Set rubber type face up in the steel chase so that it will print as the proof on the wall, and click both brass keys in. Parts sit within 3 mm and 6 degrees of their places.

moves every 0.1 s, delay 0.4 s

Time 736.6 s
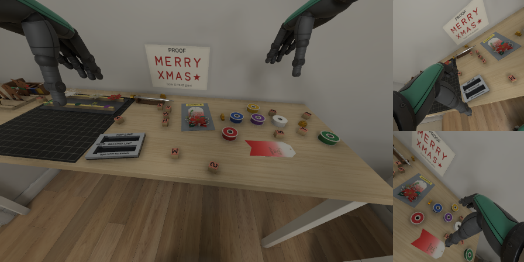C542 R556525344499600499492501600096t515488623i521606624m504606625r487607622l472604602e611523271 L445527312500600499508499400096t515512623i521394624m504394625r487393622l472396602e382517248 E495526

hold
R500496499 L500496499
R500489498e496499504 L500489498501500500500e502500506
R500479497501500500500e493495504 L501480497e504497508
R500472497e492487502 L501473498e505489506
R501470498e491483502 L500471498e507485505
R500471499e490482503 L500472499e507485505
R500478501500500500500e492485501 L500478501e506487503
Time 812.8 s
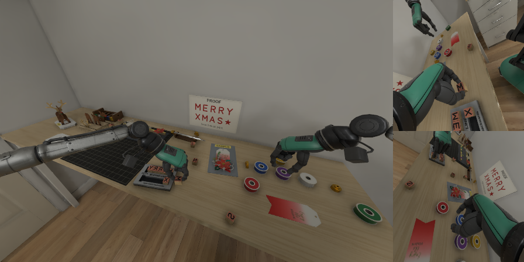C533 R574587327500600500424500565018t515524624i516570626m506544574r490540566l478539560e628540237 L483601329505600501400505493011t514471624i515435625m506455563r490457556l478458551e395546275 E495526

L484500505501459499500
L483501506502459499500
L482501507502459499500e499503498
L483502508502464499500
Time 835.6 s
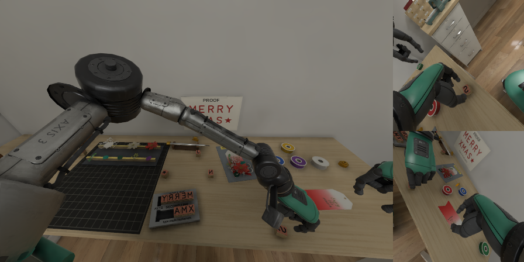C536 R606586292500600500454500589018t515524624i516570626m506544574r490540566l478539560e622539188 L557605287500600500407500537022t515479624i516428626m506456574r490460566l479461559e462520312 E517529

L497514498500501500500
L499514499t500497500i499504500e501513503
L500513500t500495500i499506500e499517504
L500509500t500495500i500506500e499514503
L500505500t500495500i500507500e498509502
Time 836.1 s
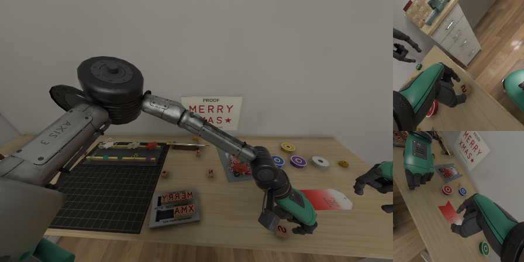C536 R606586292500600500454500589018t515524624i516570626m506544574r490540566l478539560e622539188 L556607287501600500408500538022t515479624i516428626m506456574r490460566l479461559e462521313 E517529

Lt500496500i500507500e497508502
Lt500496500
Lt500497499i501506498
Lt501492498i502509497m500500497r500499498l500499498
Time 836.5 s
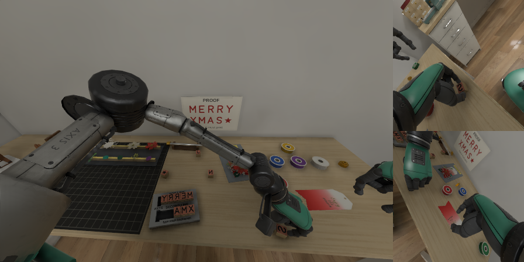C536 R606586292500600500454500589018t515524624i516570626m506544574r490540566l478539560e622539188 L556612287500600500408500538014t515474624i515433626m506456574r490460566l479461559e462527314 E517529

Lt501488497i502512496r500500497l501500497
L500499500t501487497m500500497l501499497
L500494500t501486497i501512497m500500497r500500497l501499497
L498488500m500500497r500500497
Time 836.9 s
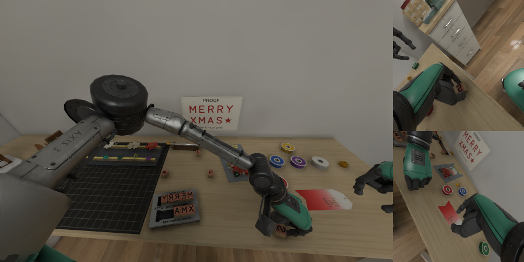C536 R606586292500600500454500589018t515524624i516570626m506544574r490540566l478539560e622539188 L556613287500600500408500538012t515474625i515436626m506456574r490460566l479461559e461529314 E517529

L491482501500502500500m500500497l500500498
L481479503500506501500t501488497i502513496m500500497r500500497l500500498
L465478506501513501500e462502504
L450480507501519502500m500500497r500499497l500499498e451506503
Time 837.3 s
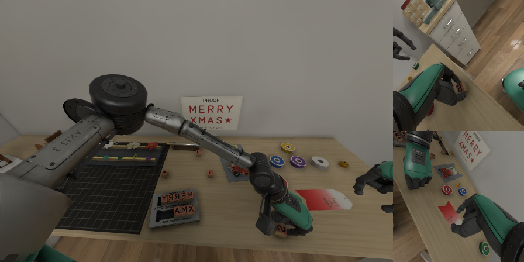C536 R606586292500600500454500589018t515524624i516570626m506544574r490540566l478539560e622539188 L556610287500600500408500538011t515473625i515437626m506456570r490460561l479460555e460528314 E517529

L440485508501525503500e449509500
L435490509501528504500i502512496m500500497l500499498
L434493509502529503500m500500497r500499499
L433496509502529503500e454508490
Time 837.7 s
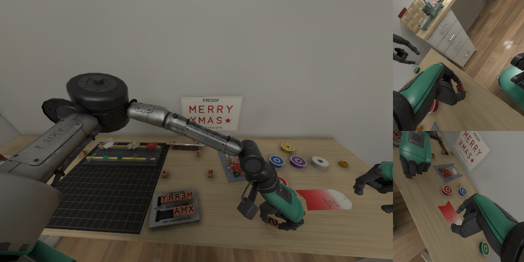C536 R606586292500600500454499589018t515524624i516570626m506544574r490540566l478539560e622539188 L546603289500600502413499549011t515473625i515437626m506456567r490460559l479460553e451528315 E517529

L432499510502529503500e459504487
L432501510503528503500m500499500r499499499e460503484
L433503509503526503500e460504481
L434506508502524503500e460504478
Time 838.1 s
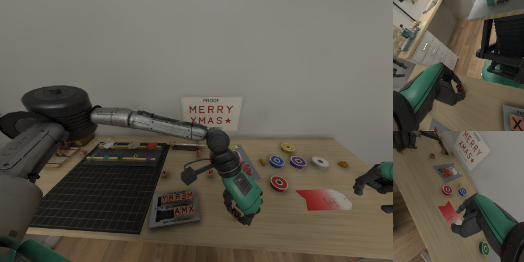C536 R606586292500600500454500589018t515524624i516570626m506544574r490540566l478539560e622539188 L520599292498600505438495578011t515473625i515437626m506456563r490459557l478459551e430532314 E517529

L442509508501519502500e466505478
L451510507501513502500e471505479
L465511505501507502500
L478509503
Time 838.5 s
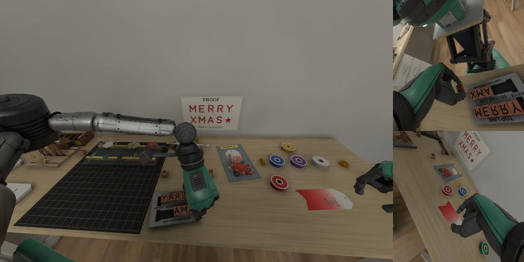C536 R606586292500600500454500589018t515524624i516570626m506544574r490540566l478539560e622539188 L493599296499599510472490595012t515473625i515437626m506455563r490458556l478459551e412533307 E517529

L489506502500501501500
hold
L499500500500500501500
hold
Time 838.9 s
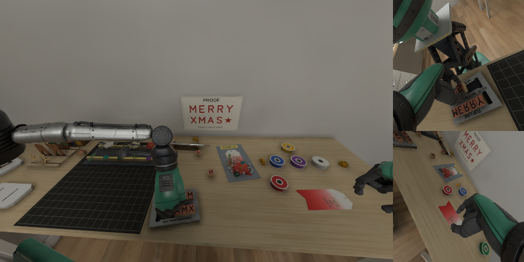C536 R606586292500600500454500589018t515524624i516570626m506544574r490540566l478539560e622539188 L474603299500599512487488599012t515473625i515437626m506455563r490458556l478459551e397536298 E517529

hold
L502503499
L504506498501500500500
L504509498
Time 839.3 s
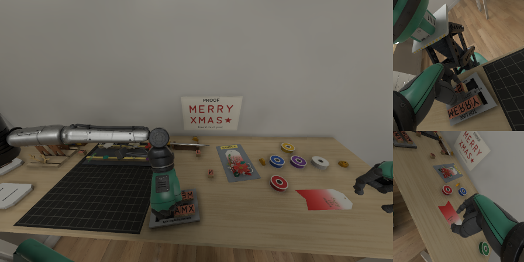C536 R606586292500600500454500589018t515524624i516570626m506544574r490540566l478539560e622539188 L473604299500599512488488599012t515473625i515437626m506455563r490458556l478459551e397536297 E517529

L503509499
L501508500
L500507499
L500504498
